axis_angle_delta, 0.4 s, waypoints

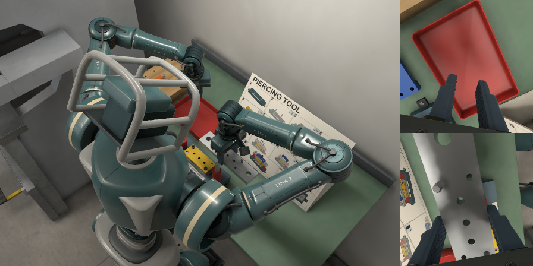R 302 -76 180, 0 -1 -100, -99 12 0, 52. L 455 202 152, 8 8 -99, 69 -73 0, 26. Base. Camera -225 -448 1160, 44 41 -80, 66 -75 -2

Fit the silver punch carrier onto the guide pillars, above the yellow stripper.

right position: -0.8 11.6 -1.3; rotation: 0.84 -0.08 0.54 0.9; gripper: 4.2
left position: 8.2 12.0 -1.3; rotation: -0.72 0.69 0.01 3.4
base: 0.0 0.0 0.0
